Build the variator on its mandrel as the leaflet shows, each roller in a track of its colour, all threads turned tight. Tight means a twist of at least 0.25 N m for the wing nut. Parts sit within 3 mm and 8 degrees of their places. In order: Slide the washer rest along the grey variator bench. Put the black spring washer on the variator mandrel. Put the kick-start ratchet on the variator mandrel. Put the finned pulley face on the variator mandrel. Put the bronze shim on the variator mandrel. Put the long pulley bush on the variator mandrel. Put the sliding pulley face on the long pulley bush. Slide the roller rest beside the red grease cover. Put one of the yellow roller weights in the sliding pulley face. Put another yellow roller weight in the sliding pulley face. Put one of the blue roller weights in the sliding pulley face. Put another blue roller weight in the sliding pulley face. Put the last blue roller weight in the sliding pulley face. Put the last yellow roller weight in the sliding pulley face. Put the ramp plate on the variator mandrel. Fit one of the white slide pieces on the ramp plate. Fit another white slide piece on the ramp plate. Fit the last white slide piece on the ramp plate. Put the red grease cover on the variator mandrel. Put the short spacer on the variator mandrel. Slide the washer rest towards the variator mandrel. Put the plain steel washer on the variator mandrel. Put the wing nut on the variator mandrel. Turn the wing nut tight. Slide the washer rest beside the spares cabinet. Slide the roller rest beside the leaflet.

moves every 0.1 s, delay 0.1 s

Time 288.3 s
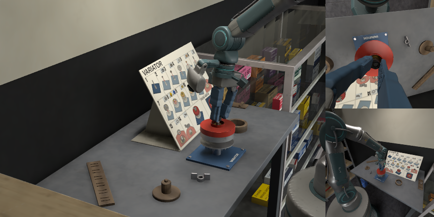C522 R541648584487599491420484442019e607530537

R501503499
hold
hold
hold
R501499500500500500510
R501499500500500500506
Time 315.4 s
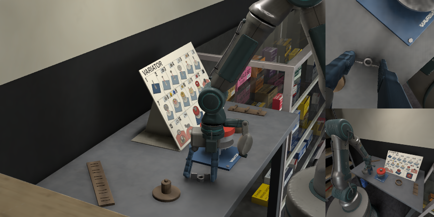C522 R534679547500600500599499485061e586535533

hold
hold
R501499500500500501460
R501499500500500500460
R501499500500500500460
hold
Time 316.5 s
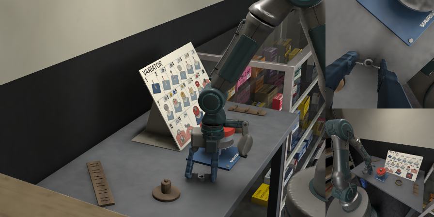C522 R534678547500600500599500485056e586535533

R506465513
R510459521
R513457528
R514457533
R514457535
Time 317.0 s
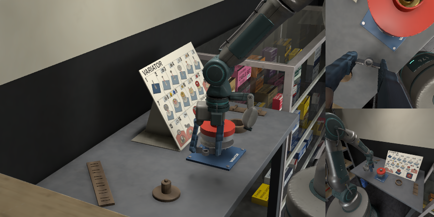C522 R538659556499600499599501485056e602530531

R514459536
R516462538
R517472540
R517486541
R514498536
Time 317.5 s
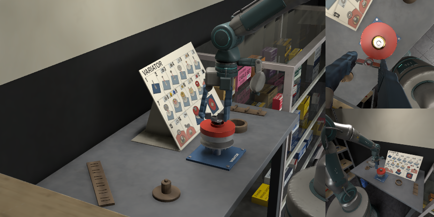C522 R546642576499600499599501485056e614529528

R511504526
R507504515
hold
R501500501
hold
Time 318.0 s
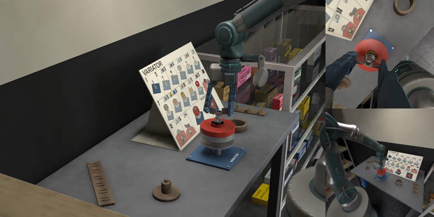C522 R550643585500600499599500485056e612529532

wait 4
R500499499
hold
hold
hold
R501503499
R501507499501500500500
R500508500
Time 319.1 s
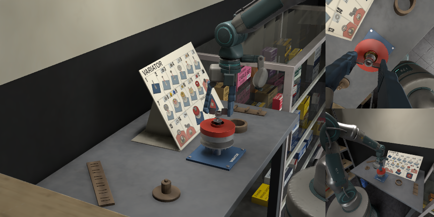C522 R550644585500600499599500485056e611529532

R500506500
hold
hold
R501500496500513500500
R500500492500527500500
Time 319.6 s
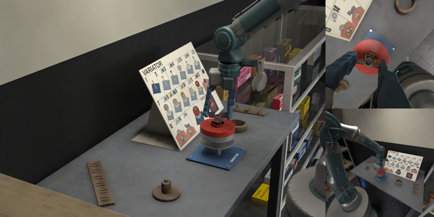C522 R550646585500600500599500485056e610529533

R498500490500540501500
R496500489500548501500
R493500489500552501500
R491500490500553501500
R490500492499553501500
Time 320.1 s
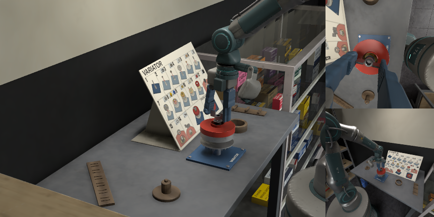C522 R548646581501600501565500424056e610529532

R489500494500553502500
R488500497500554502500
R488500499500554502500
R489500502500553502500
R489500504500553502500
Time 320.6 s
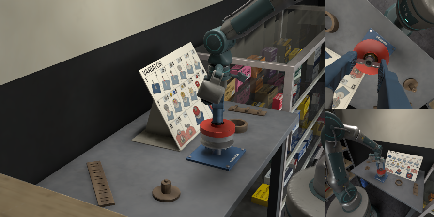C522 R541646579501600500476500403056e606530534

R490500506500554501500
R492500508500553501500
R495500508500544501500
R497500506500533501500
R499500503501519501500
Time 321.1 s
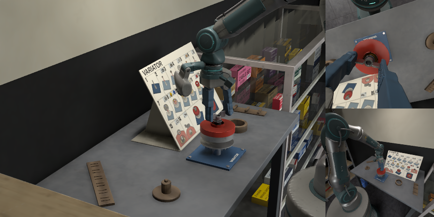C522 R537647583501600500409501459056e602531537

hold
hold
hold
R501499499500500500500
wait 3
R501499499500500500515
hold
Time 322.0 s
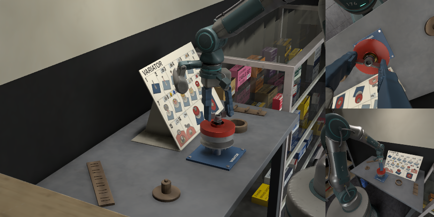C522 R536647584501600500403501475056e602531537

hold
R501499500
hold
hold
R498497498500500501500
R496495498500501502500
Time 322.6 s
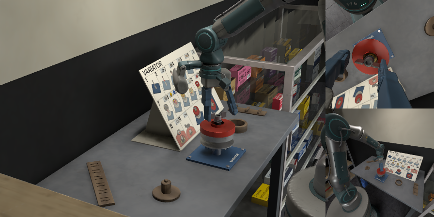C522 R536647584501600500403501475071e601531537

R496493499
R498492503
R498494509
R498496514
R503499516
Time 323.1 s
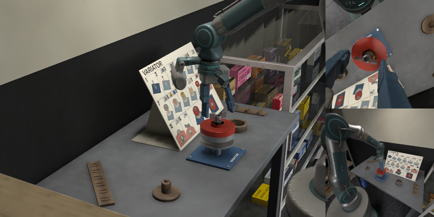C522 R534644585499600500403499475071e602531537

R510499516
R519499513
R526499509500499500500
R527499504500496500500
R526499498500493500500
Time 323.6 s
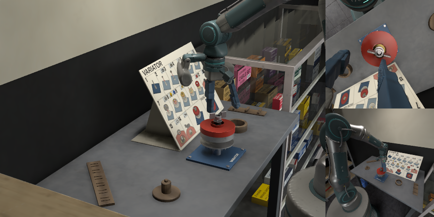C522 R540644593499600500403499475071e603531539

R522499491501492500500
R519499484501492500500
R513499477500492499500
R504499474500492499500
R494499476500492499500
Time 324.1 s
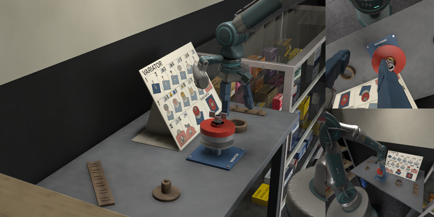C522 R551644587498600500407499462071e611529532

R487499480500492500500
R481499489499491500500
R478499499499491500500
R479499511499492500500
R483499518500492501500
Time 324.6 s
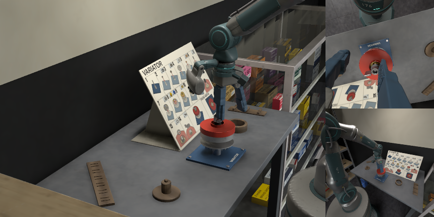C522 R544644580500600500414500448071e609529532

R487499524500492501500
R492499525501492501500
R503499522501492501500
R515499517501492500500
R523499508500492500500
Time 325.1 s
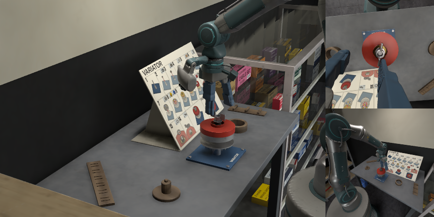C522 R538644591499600500423499436071e603531539

R526499500500492500500
R525499491500491500500
R521499483501491500500
R514500478501492499500
R507499475500492499500
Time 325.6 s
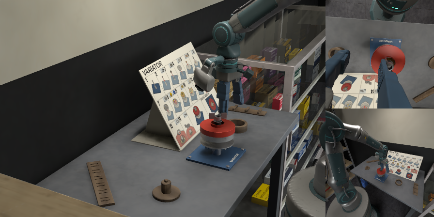C522 R549644590498600500433499425071e609530534

R495499476499492499500
R486499481500492500500
R479499493500491500500
R476499503499491500500
R475499510499492501500
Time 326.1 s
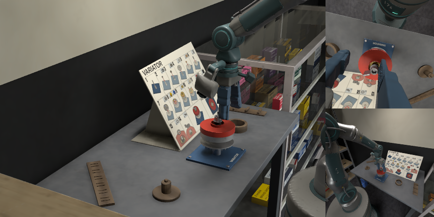C522 R546644581500600500445500416071e610529532

R476499513500492501500
R485499518501492501500
R496499521501492501500
R508499520500492501500
R516499516500492501500
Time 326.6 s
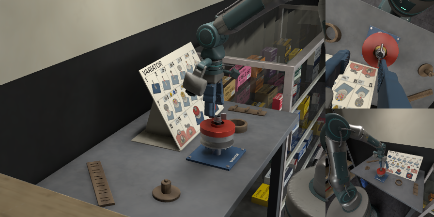C522 R537645589500600500458499409071e602531538

R524499511501491500500
R528499503501491500500
R526499493500492500500
R521499485500492500500
R513499479500492499500
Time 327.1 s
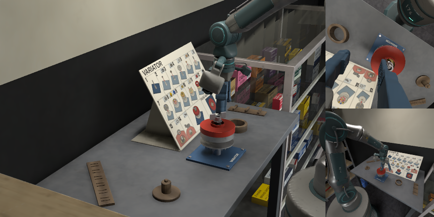C522 R548645591499600499474499403071e609530535

R505499476500492500500
R494499479500492500500
R485499484500492500500
R476499492500491500500
R473499498500491500500
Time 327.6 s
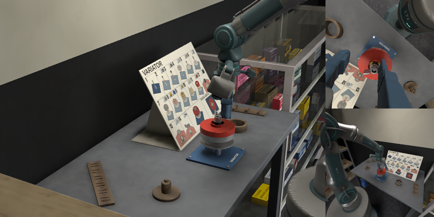C522 R546645582499600500489500401071e609529533

R474499505500492500500
R477499510500492501500
R487499517500492501500
R498499521500492501500
R510499522500492501500
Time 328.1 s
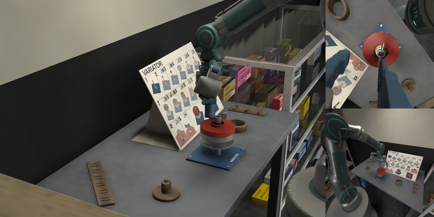C522 R536645586500600500502500400071e602531537

R518499518500492501500
R524499510500492500500
R526499502501491500500
R526499493501491500500
R522500486500492500500
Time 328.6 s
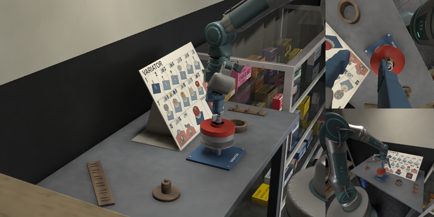C522 R544645593499600499517500402071e605531538

R514500480500492500500
R504499478500492500500
R494499481500493499500
R487499487500494499500
R486499492500495500500
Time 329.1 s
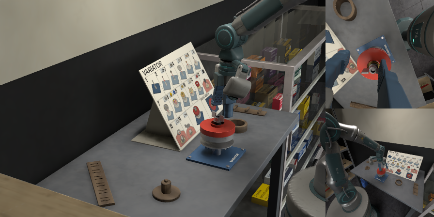C522 R549645584499600500531500405071e611529532

R490499495
R495499496
hold
hold
hold
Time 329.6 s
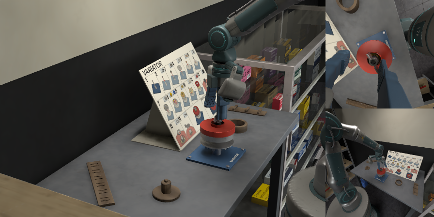C522 R544645582499600500535500406071e609529533

R499499499500519500500
R496499499499539500500
R494499500499549500500
R493499501500550500500
R494499502500550500500
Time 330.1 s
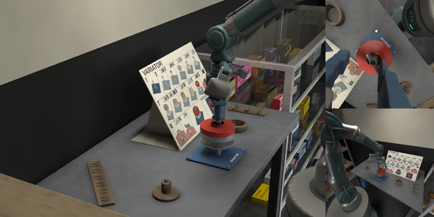C522 R543645582500600499492499400071e608530534

R495499502500549501500
R497499503500542501500
R498498503500534501500
R499498504500529501500
R500498505500529500500
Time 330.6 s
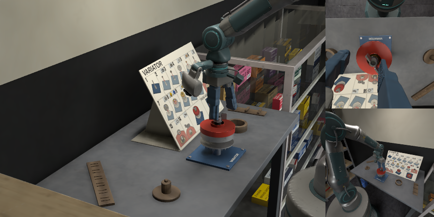C522 R540645583499600500423499436071e606530535

R500498506500529500500
R501499506500529500500
R502499506500529501500
R503499506500529500500
R504499507500529500500
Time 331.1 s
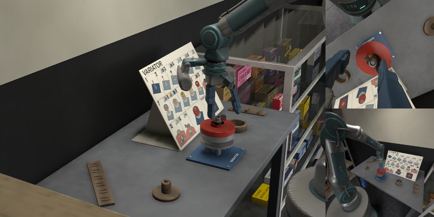C522 R539645584499600499401499483071e604530536

R505499507501527499500
R505499505501517500500
R506499504501507500500
hold
hold
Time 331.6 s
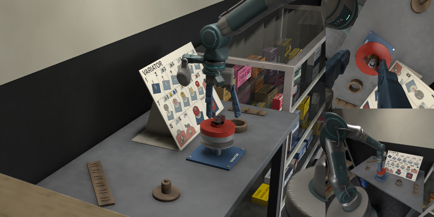C522 R538645585498600499402498519071e604531536

R504494501
R502487500
R504474502
R508465507501498499500
R519473521504491499500
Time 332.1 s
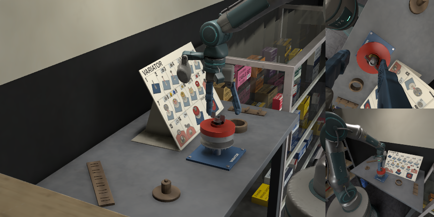C522 R539639586498600499402499519071e608530534

R530492535506484499500
R538504545507480500500
R542507548507479500500
R544509549508479501500
R543509549508479501500
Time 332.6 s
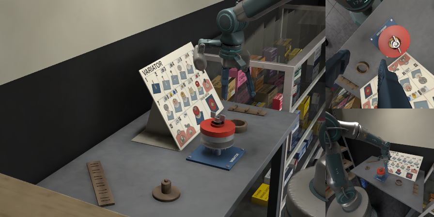C522 R553636603497600507400498493071e612529534

R541510548508479501500
R538511548508479502500
R534514546507480502500
R530516544507482502500
R525518543506483503500
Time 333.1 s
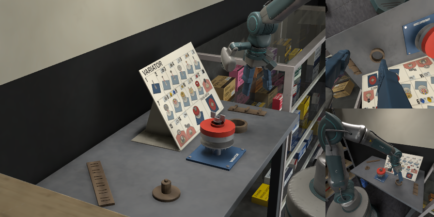C522 R574642628488598517410496457071e614530542

R522519541505484503500
R519520539505485503500
R517520537505485503500
R516520536505485503500
R515521536504485504500
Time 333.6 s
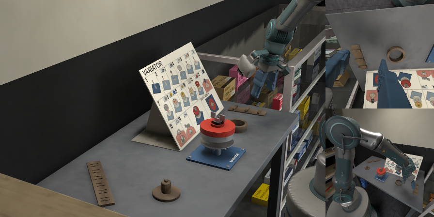C522 R585652649477595519426496433071e615535560

R514521535504485504500
R514521534504484504500
R511522528503486504500
R507523522503490503500
R503521513502493503500
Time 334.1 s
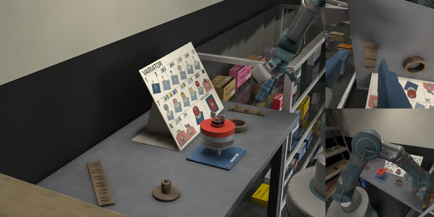C522 R592664667465592516448495415071e619546580

R501515507502495502500
R501507503501497501500
R500502500
hold
hold
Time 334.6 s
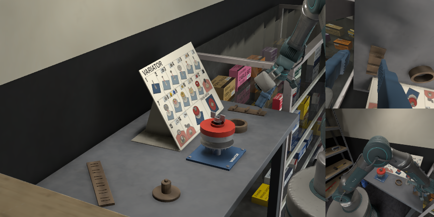C522 R593671671461591515455495411071e621552588

hold
hold
R500498498
hold
hold
R500498498
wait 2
R497503496500499500477
R494508493500499501500
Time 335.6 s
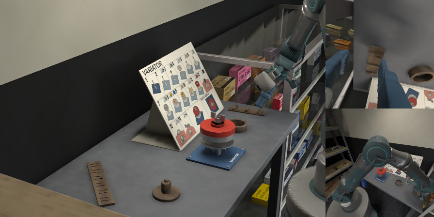C522 R593671671461591515455495411071e621551587

R494511493500499501500
R497510496
R499510498
R500509499
R500505499
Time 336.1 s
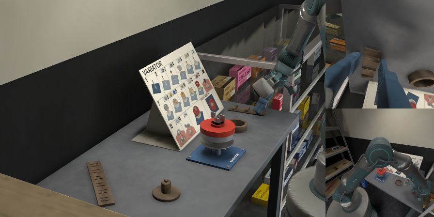C522 R591677669460591514456495410048e620553589

hold
hold
R500498499500500500490
hold
hold
hold
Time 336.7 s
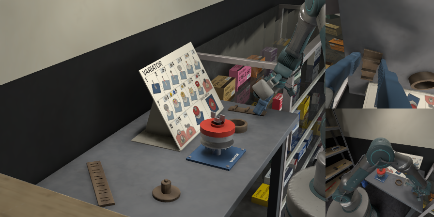C522 R591678669460591514456494410043e620554590

hold
R500498498500500500495
hold
R500497500
R501496503
R502496510501501500500
R502497515501502500500
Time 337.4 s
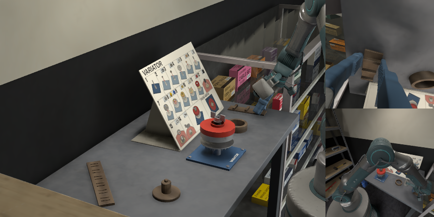C522 R591677670460591514456494410043e620554590

R500498518500503500500
R496499519500503500500
R490498517501502500500
R485498514
R483498512501501500500
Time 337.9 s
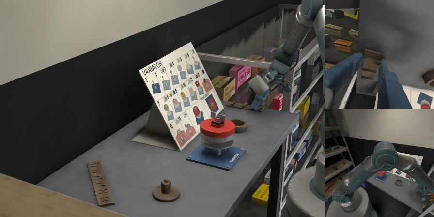C522 R588677681461591516453495412043e618559595

R483498511
R486498508
R490498505
R496498502
hold
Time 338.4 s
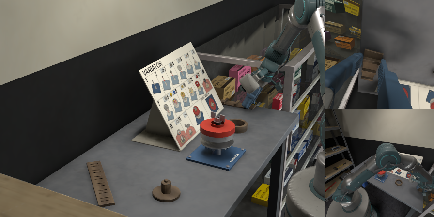C522 R582677685461591516452495412043e615561598

hold
R495498502
R489498505
R483499508
R479499509
R478498510
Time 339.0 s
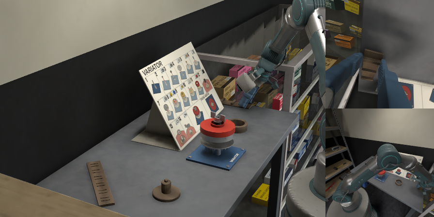C522 R578677687461591516452495412043e613563599

R478498510
R478498511
R478498511
R477498511
R478498510
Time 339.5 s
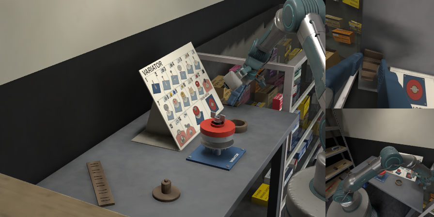C522 R567677694461591516452495412043e607569603

R478498510
R480498510
R484498507
R489498504
R494498502
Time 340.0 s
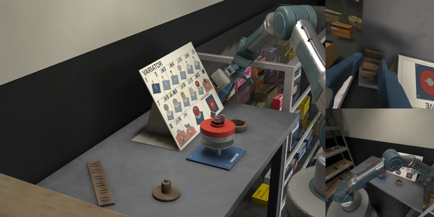C522 R557677700461591516452495412043e602575606

hold
hold
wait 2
R500500499
R500501499
R500502498
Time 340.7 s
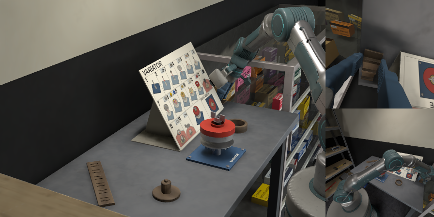C522 R555677700461591516452495412043e601576607

R500501498
R500501498
R500498499
hold
hold
hold
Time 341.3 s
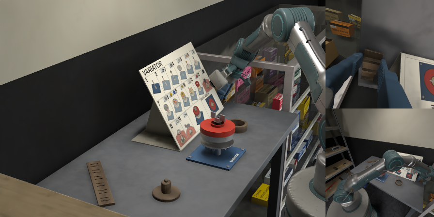C522 R555678700461591516452495412043e601576607

hold
hold
R500498498500500500510
R500498498500500500505
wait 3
R500499498
hold
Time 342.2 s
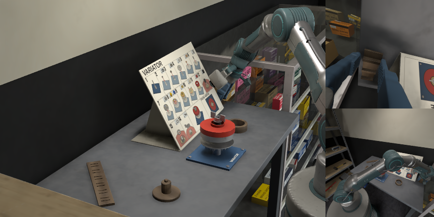C522 R555678700461591516452495412048e601576607

hold
hold
R503492496
R509485494
R518480489
R526481484
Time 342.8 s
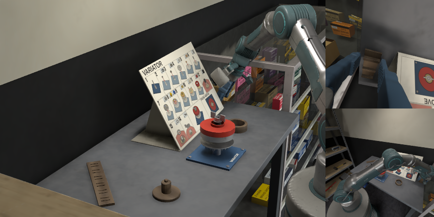C522 R557675699461591516452495412048e602574605

R533479479
R537478475
R535476468500499500500
R529474462499496499500
R515469451498489497500
